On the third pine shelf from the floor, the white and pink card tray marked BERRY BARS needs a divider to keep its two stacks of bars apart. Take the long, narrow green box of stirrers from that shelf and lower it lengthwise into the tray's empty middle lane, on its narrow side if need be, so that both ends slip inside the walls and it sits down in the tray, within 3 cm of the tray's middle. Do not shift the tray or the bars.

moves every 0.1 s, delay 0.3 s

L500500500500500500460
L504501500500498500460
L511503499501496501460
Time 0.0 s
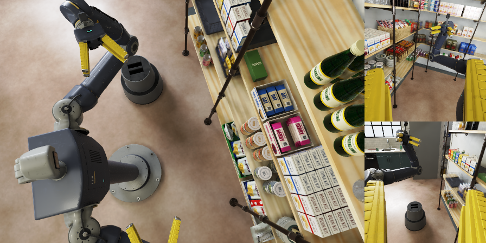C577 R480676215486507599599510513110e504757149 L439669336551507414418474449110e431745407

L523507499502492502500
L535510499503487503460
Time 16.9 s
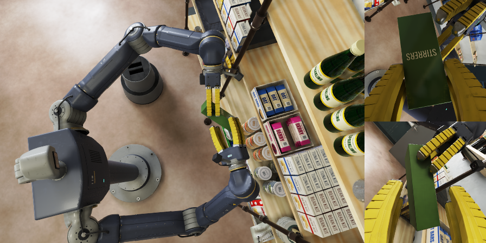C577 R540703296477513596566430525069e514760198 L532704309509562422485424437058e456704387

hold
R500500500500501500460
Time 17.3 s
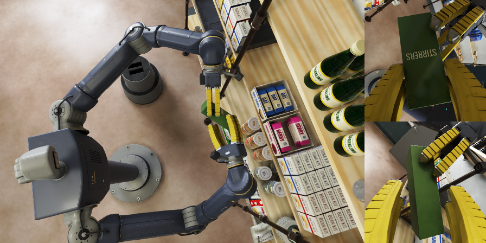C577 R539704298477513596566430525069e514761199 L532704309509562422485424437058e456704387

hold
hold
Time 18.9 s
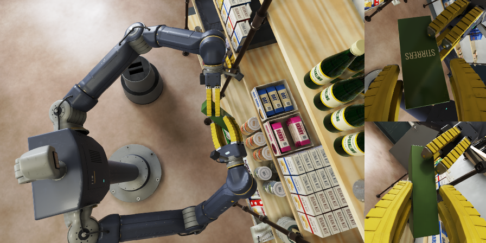C577 R539704298477513597566430525039e514761199 L532704309508562422484424437079e457704387

hold
L500496504
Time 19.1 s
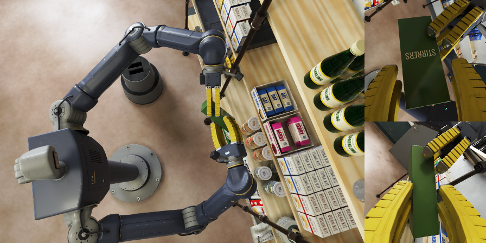C577 R539704298477513597566430525039e514761199 L532704309508562422485423438079e457704387

L499492510
L498485519500499499500
R501500500 L498482525500499497500
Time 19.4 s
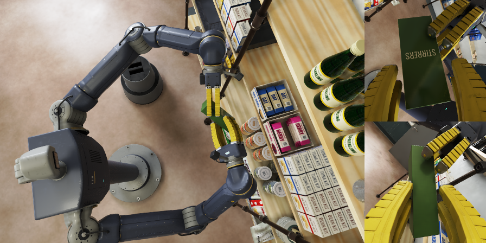C577 R539704298477513597566430525039e514761199 L532704309508562422485423438079e456704387

R505500498499502500500 L502484524501499494500
R511501494496505500500 L506490519501499490500
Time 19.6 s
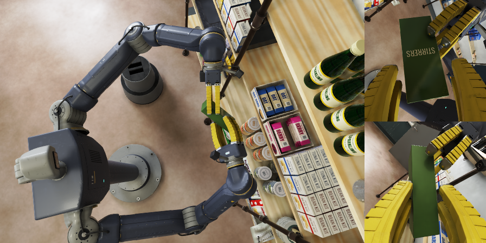C577 R539704298477513597566430525039e514761199 L532702311508562422485423438079e456703388

R520501488493509499500 L510496513502499485500
R527502484491512499500 L512501511502499482500
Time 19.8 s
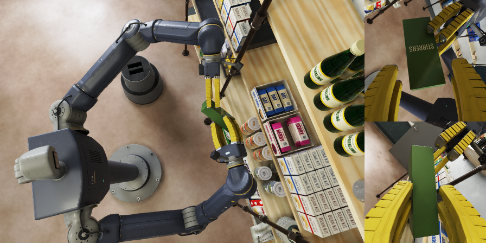C577 R540704298478513597566430525039e514761199 L531698317511562422483424438079e454701389

R532503482489514499500 L513504509502499482500
R535503481487515499500e506475481 L514504508501498482500
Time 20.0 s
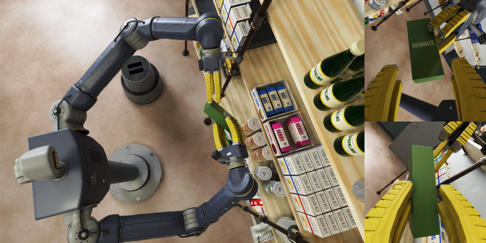C577 R542705296482517597568431525039e514760197 L533696320516561423477426437079e452701390

R536503480487515499500 L513503508501498481500
R536503481487516499500 L512503507501498481500
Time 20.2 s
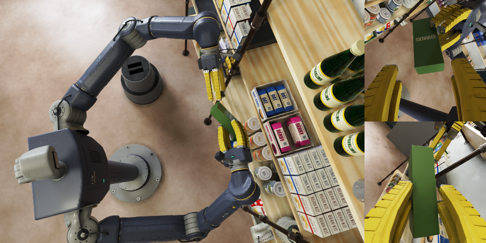C577 R548705293491524597569432523039e515756193 L536697323525560424468431435079e451702392

R536503480487516499500 L513505505502498481500
R535502480487516499500 L512505502502498481500
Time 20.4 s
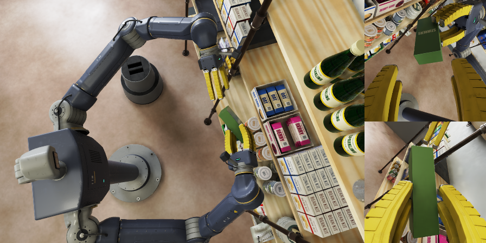C577 R556706289501533595571433522039e516751189 L539697324533557425460436434079e449705394

R535502482488515499500 L511505500501498481500
R536503486489514498500 L511506499501498481500
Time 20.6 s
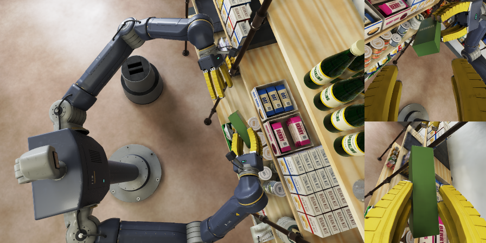C577 R563707285512541590573435520038e517745186 L541698325542553426453443433079e447709397

R538503495490512499500 L511506498501498482500
R541503504491511499500e503474522 L511505497501499481500
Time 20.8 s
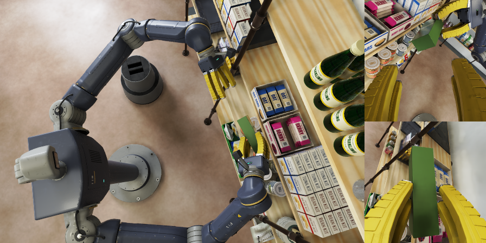C577 R571707281522549584575436518038e518739183 L544699326549548427446451432079e446712398

R544503511492510499500e502474532 L511506498501499481500
R544503514493509499500e501474536 L511506499501498481500
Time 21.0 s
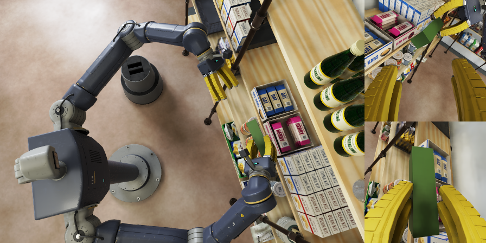C577 R578708278530555578576437516038e518733182 L546700325556541428441459430079e445717400

R540503513495507499500e499475536 L510506498501498481500
R536503512496505498500e498478535 L510505498501498481500
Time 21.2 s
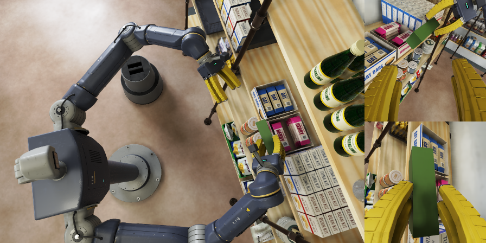C577 R587709279535560572577438514038e519728186 L548701325562534429436468430079e444721400

R531503510 L510505498501498482500
R525503509 L509505498501498483500
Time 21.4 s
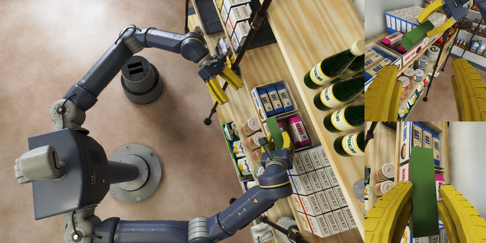C577 R596709282539563567578438513038e519722193 L551703324567526430434478428079e444726401

R517502507 L506504498501499487500
R511501506 L504503499501500492500
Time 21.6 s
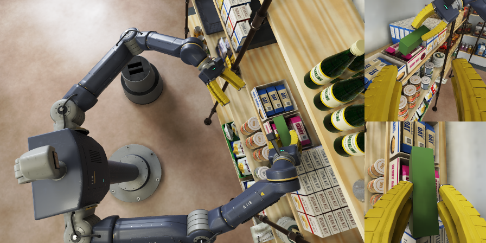C577 R604710284541564565577438512038e519717201 L553704324570518431432488427079e443731401

R505500503 L502501500500500496500
hold
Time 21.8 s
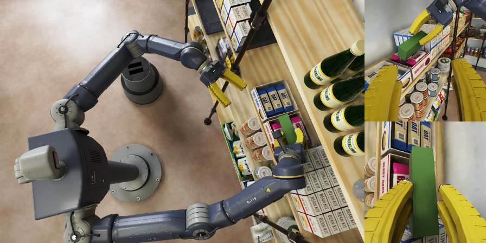C577 R608711285541564564577438512038e518713207 L554705323573510432432496427079e443736401

hold
R501504501501499501500
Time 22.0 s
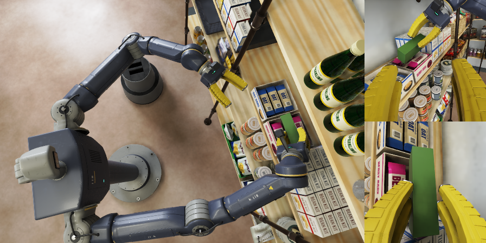C577 R610711286542564564577438512038e517710211 L555705323573507432432500427079e444738400

R502508502502498501500
R504511503502498500500
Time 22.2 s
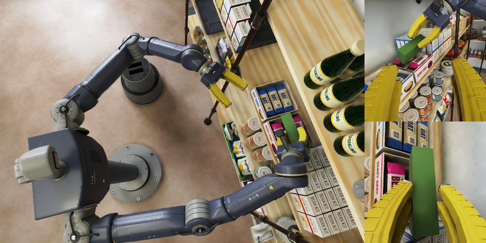C577 R610711286542564564577437512038e517710211 L555705323573506432432500427079e444739400

R504511503
R503508503501499500500
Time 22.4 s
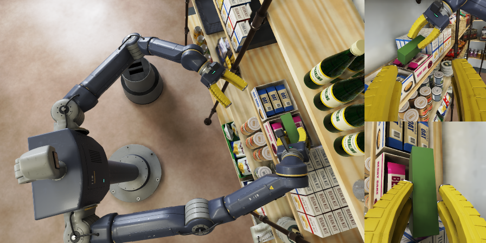C577 R611712286541564565578438512038e517710211 L555705323573506432432500427079e444739400

R503506502502499501500
R503506501503499501500
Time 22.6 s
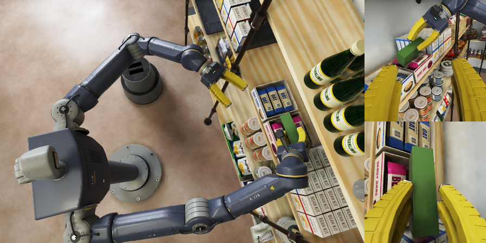C577 R612715287540563567577438512038e517711212 L555705323573506432432500427079e444739400

R503505501503499501500
R502505500504498501500
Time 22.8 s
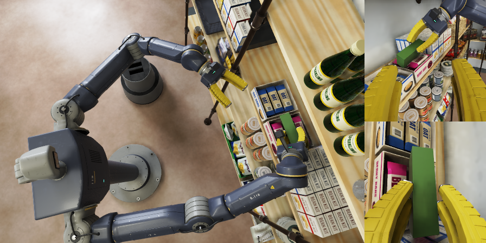C577 R612716288540563567577438513038e517712213 L555705323573506432432500427079e444739400

R502504500504498501500
R503505498504498501500
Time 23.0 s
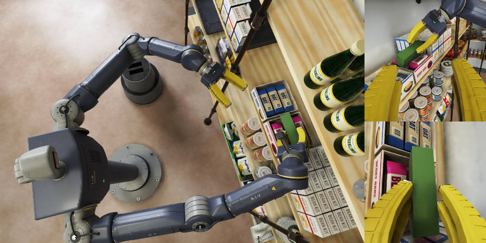C577 R613717288539561569578438512038e517712214 L555705323573506432432500427079e444739400

R503504498504498501500
R502504498504498501500
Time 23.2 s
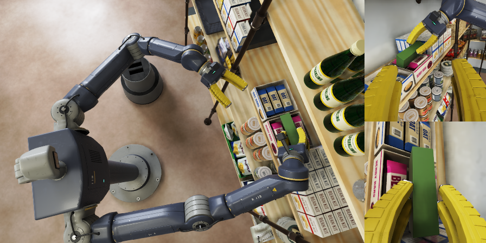C577 R613718288537560571578438511038e517712214 L555705323573506432432500427079e444739400

R502503497504498501500
R502502498
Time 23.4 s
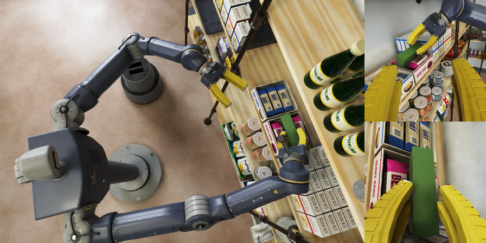C577 R614719287535558573578439511038e517713214 L555705323573506432432500427079e444739400

hold
hold
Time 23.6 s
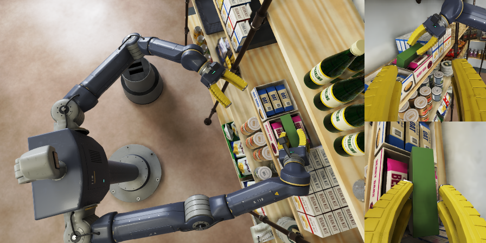C577 R614720287534556575579439510038e517713215 L555705323573506432432500427079e444739400

hold
R500499500500500500513
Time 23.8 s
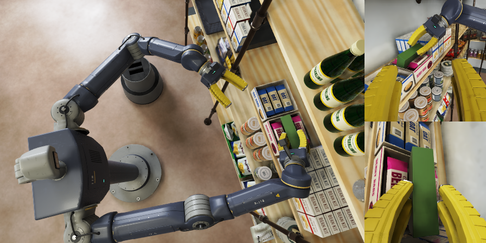C577 R615721286533555577579439510038e517712215 L555705323573506432432500427079e444739400

hold
hold
hold
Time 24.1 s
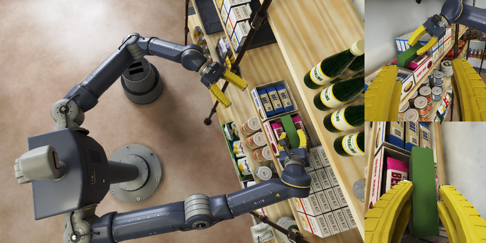C577 R615720287533555576579439510038e517712215 L555705323573506432432500427079e444739400

hold
hold
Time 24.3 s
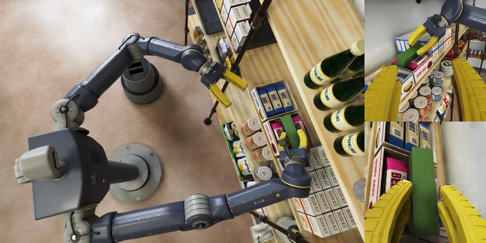C577 R615720287533555576579439510045e516712215 L555705323573506432432500427079e444739400

R498500499
R495497499
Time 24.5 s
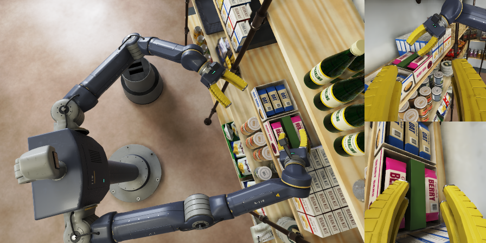C577 R615720287533555576579439510052e516711215 L555705323573506432432500427079e444739400

R489491498
R481486498
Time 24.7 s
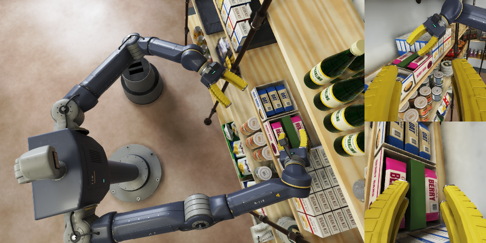C577 R614720287533555576579439510052e516711215 L555705323573506432432500427079e444739400

R471485494
R463487491e504530462
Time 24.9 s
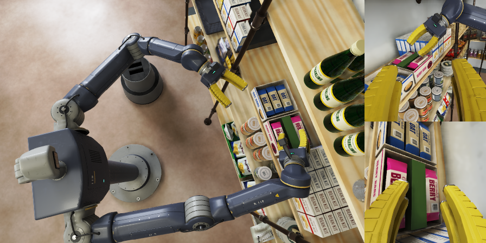C577 R614719286533555576579439510052e517714213 L555705323573506432432500427079e444739400

R456489488e502530461
R453491487e500525462
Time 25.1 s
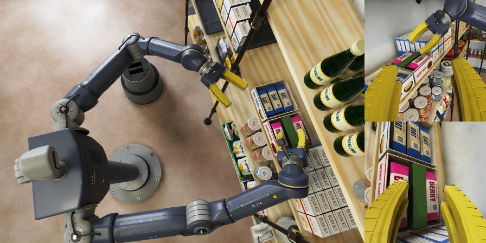C577 R610716286534556576579439510052e518718208 L555705323573506432432500427079e444739400

R452493484e498521462
R453495482500499500528e497518465
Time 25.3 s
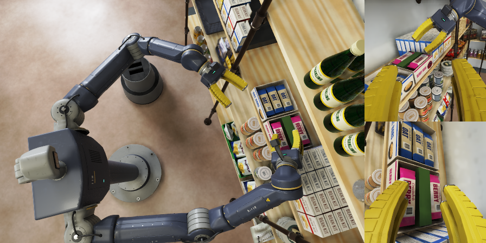C577 R603714284534556576579439509052e519724200 L555705323573506432432500427079e444739400

R455497481
R460498481
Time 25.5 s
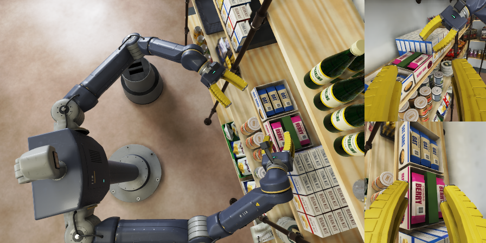C577 R593712282534555576579439509052e519729191 L555705323573506432432500427079e444739400

R471498484
R482499489
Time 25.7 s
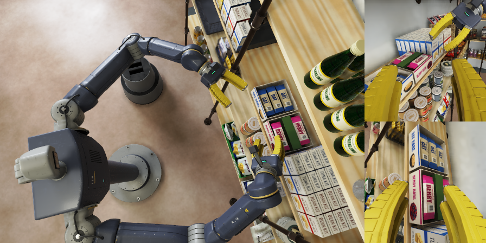C577 R583710278535555576578438509052e519733184 L555705323573506432432500427079e444739400

R491500495
hold
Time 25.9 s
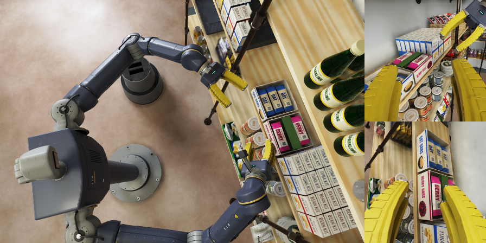C577 R575710274535555576578438509052e517736177 L555705323573506432432500427079e444739400

hold
hold
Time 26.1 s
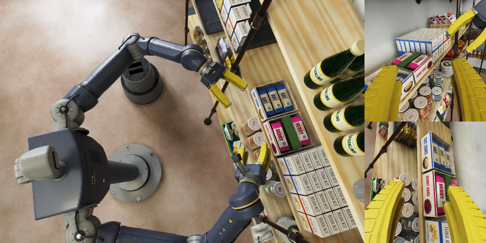C577 R570710271535555576578438509070e517737174 L555705323573506432432500427079e444739400

hold
hold
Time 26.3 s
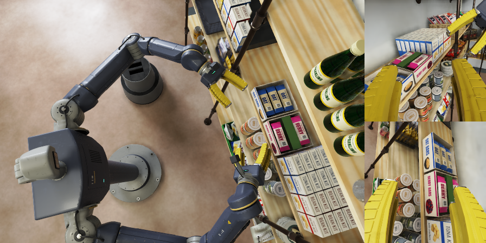C577 R569710271534555576578439510081e517737173 L555705323573506432432500427079e444739400

hold
hold
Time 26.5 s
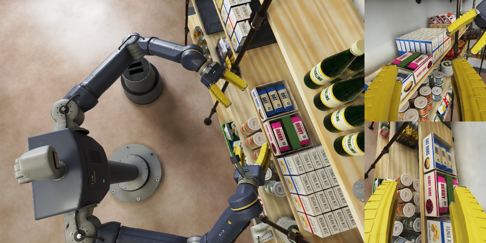C577 R570710271534555576578439510081e517737173 L555705323573506432432500427079e444739400

hold
hold
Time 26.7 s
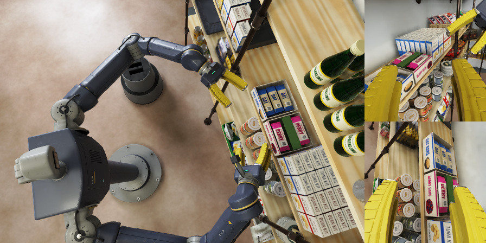C577 R570710271534555576578439510081e517737173 L555705323573506432432500427079e444739400

hold
hold
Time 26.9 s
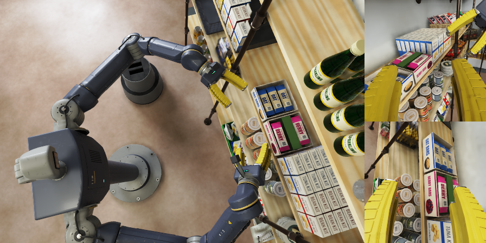C577 R570710271534555576578439510081e517737173 L555705323573506432432500427079e444739400

hold
hold
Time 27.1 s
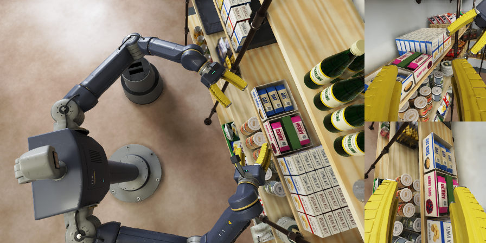C577 R570710271534555576578439510081e517737173 L555705323573506432432500427079e444739400

done
